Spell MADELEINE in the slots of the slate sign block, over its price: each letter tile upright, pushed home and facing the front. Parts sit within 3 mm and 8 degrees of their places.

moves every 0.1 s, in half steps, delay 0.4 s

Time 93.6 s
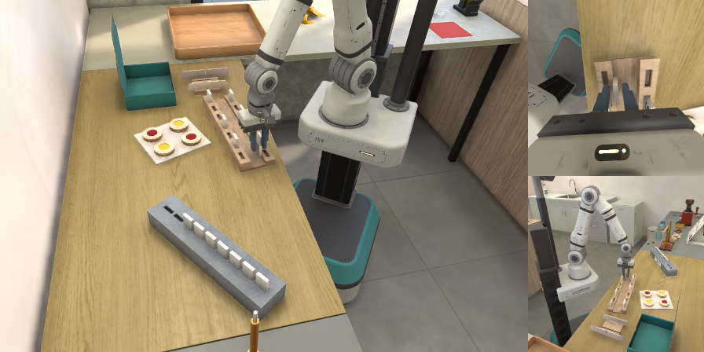C543 R505695489500600499408499462023e548558518

hold
hold
hold
hold
hold
R500486500
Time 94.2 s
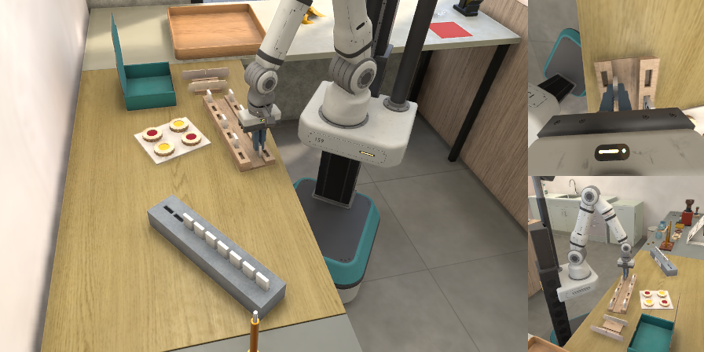C543 R505695489500600499408499462007e548558518

R500468500
R500440500
R497420499
R492408488500498500500
R480410471501496497500
R462432439501490497500
R444460413500484500500
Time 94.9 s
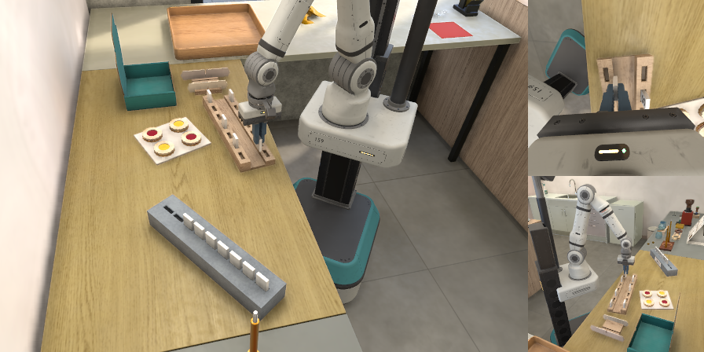C543 R505686489500600499408499462007e553556521

R433486393500480500500
R426498385500478500500
R425504381500478500500
R426504383498478501500
R426502383498478501500
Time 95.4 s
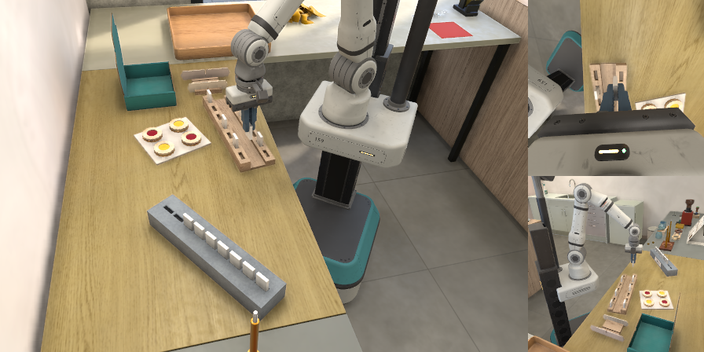C543 R496669475500600500411500454007e557555523

R426502383498478501500
R426504385498478501500
R430504390498480501500
R438504402498484501500
R447506416501488502500
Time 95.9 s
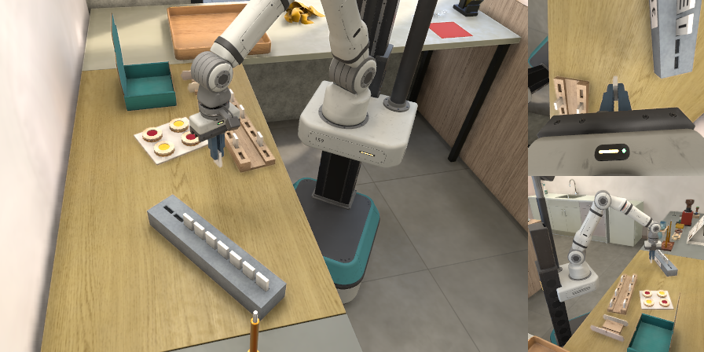C543 R477669445501600501422501438007e539565503

R459510435501492502500
R471514453
R482516474
R491514492498500501500
R497510499
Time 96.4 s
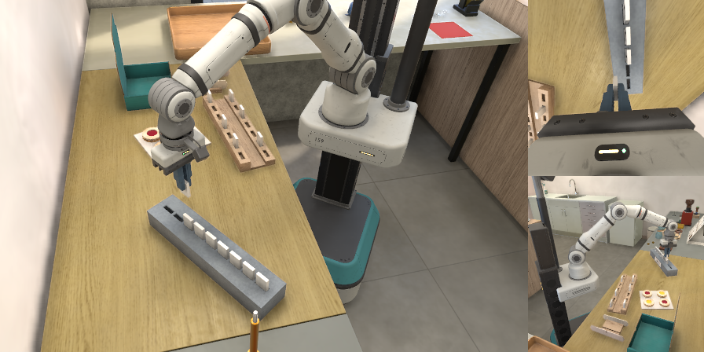C543 R461670420500600501432501427007e524583485

R500506500
hold
hold
hold
R501508502
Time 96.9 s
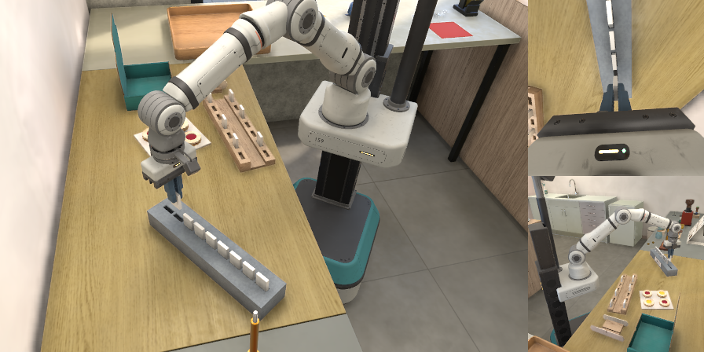C543 R458674415500600500433500426007e520590480

R501518502
R501528502
R500532500
R500530500
R500526500
R501522502
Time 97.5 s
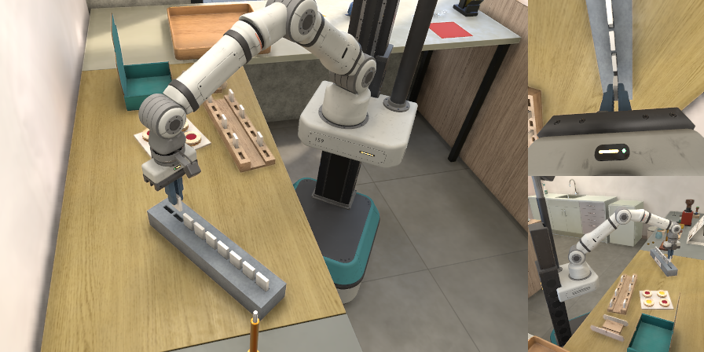C543 R458676415500600500433500426007e520591479

R500520500
R500518500
R502516499
R500520500
R500522500
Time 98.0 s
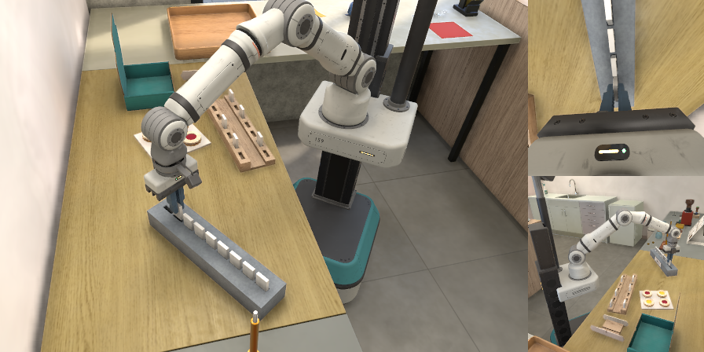C543 R458683415500600500433500426007e519593478

R500524500
R500526500
R500526500
R500526500
hold
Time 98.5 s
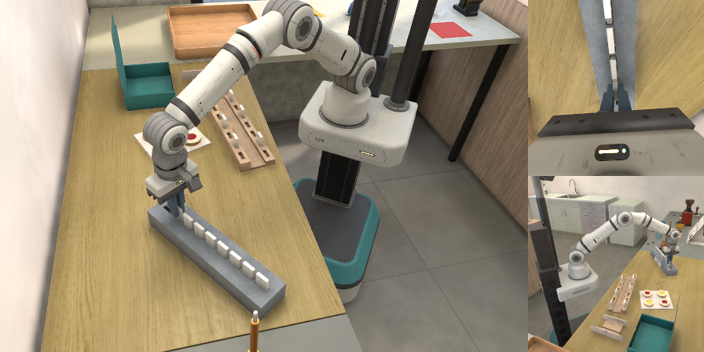C543 R458686415500600500433500426007e518594478

hold
R500516500
R500506500
R500500500
R500496500
hold
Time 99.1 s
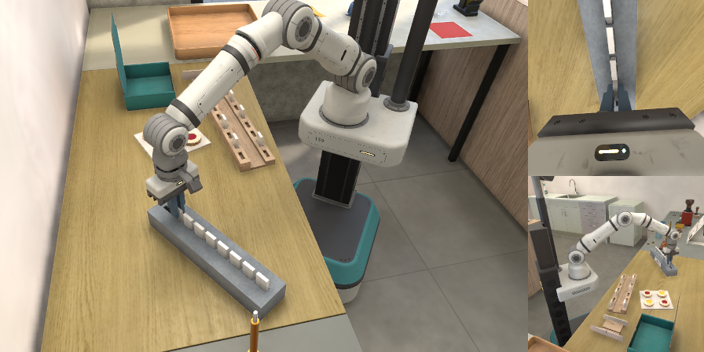C543 R458687415500600499433499426007e518594478

hold
R501496502500500500516
hold
hold
hold
hold
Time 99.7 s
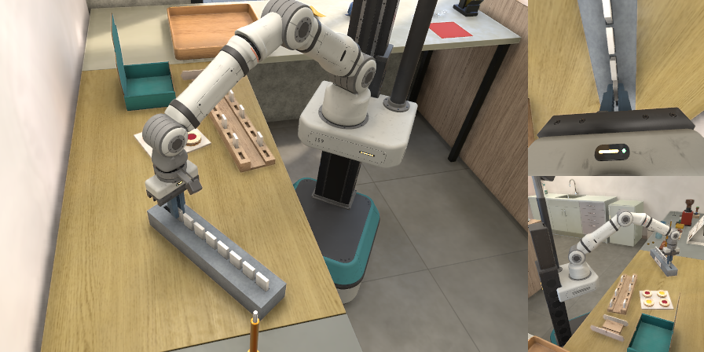C543 R458687415500600500433500426007e518594478

hold
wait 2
R500484500
R501468502
R502448514
R506440532
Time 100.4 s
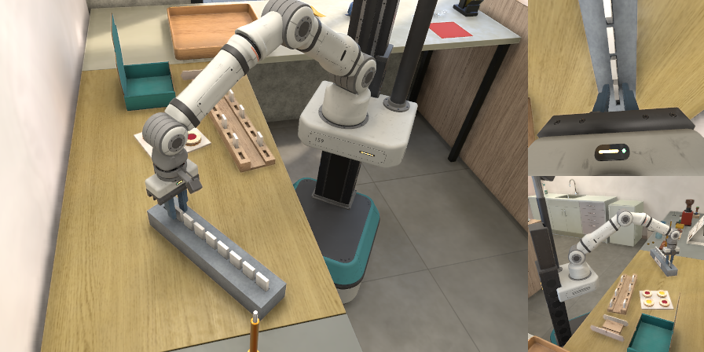C543 R458686415500600500433500426023e518594478

R511450568500502500500
R517470602500506500500
R520490626500510500500
R521498636500512500500
R523502640502514499500
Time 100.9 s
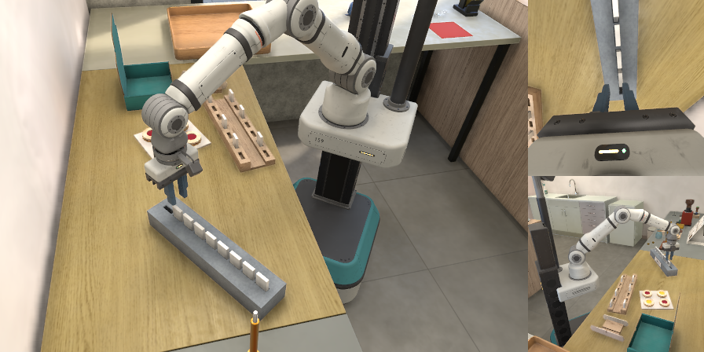C543 R459676420500600500433500426023e520589481

R523502640502514499500
R523504640500514500500
R523504640500514500500
R523502640502516499500
R522502638502516499500
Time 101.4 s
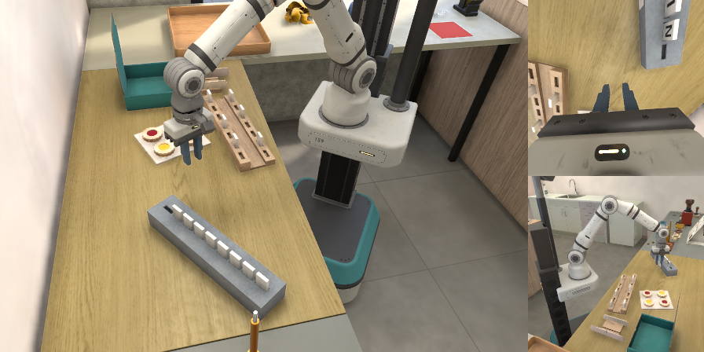C543 R464674453500600500426500433023e528571500

R522504638502514499500
R521504640500514500500
R521502640500514500500
R523502640502514499500
R520502638502514499500
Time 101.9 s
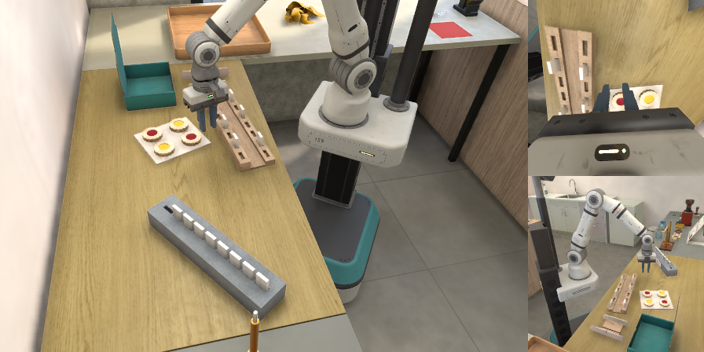C543 R470675489500600500417499444023e538561518

R520504638502514499500
R520504638502514499500
R519504634502512499500
R517508621502508499500
R513514603502506499500
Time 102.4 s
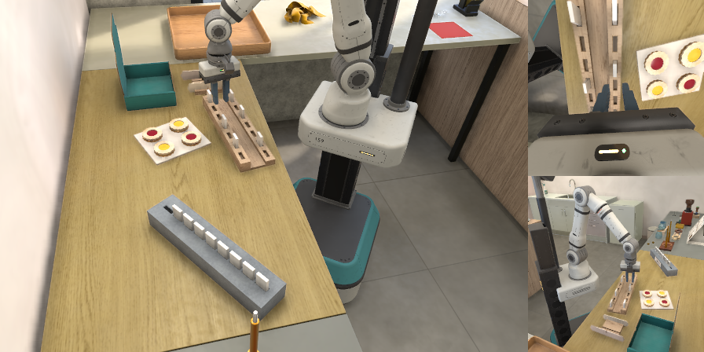C543 R476675524500600499411499455023e546557532

R509522575
R505530551
R502528527
R501522510
R498512501
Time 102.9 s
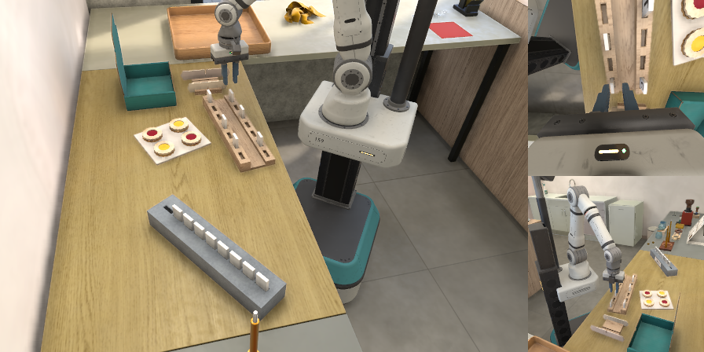C543 R481678555500600499407500462023e548556541

R497508499
hold
hold
R500500500
hold
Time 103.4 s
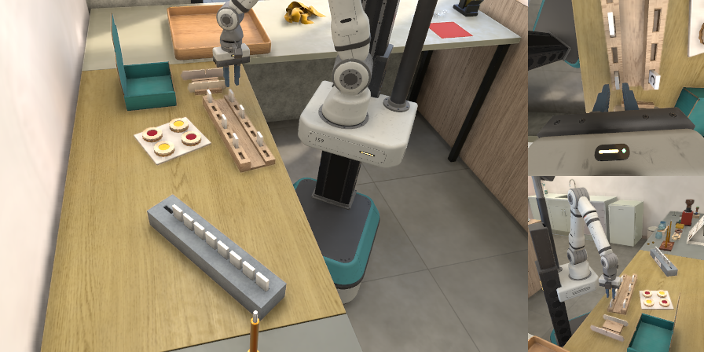C543 R481684560500600500407500462023e544558544

R500502500
R498514501
R497528503
R497542503500498500500
R498546501
R500536500
R500522500
hold
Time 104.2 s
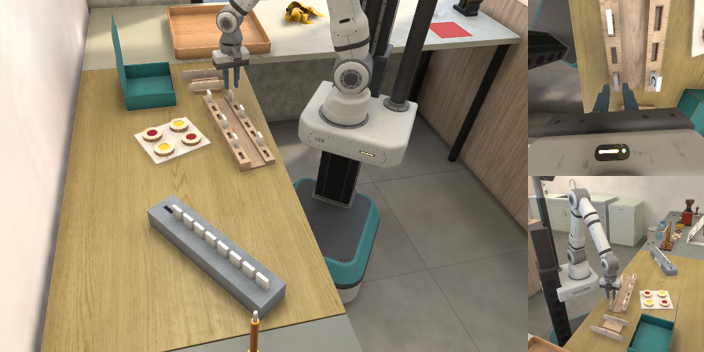C543 R481687560500600500407500462023e541559545

hold
R500500500
R500500500498500501477
hold
R500500500500500500500
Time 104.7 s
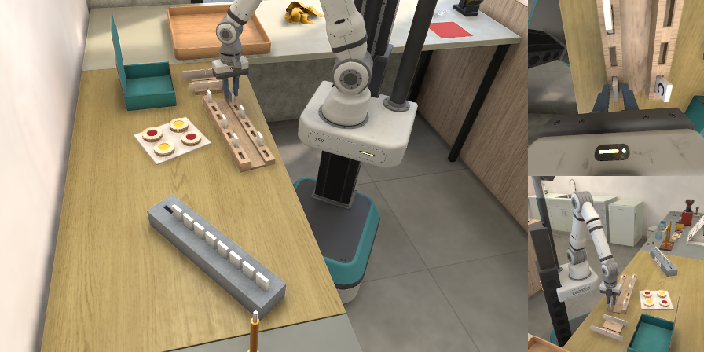C543 R481695560500600500408500461023e535561546

hold
hold
hold
hold
hold
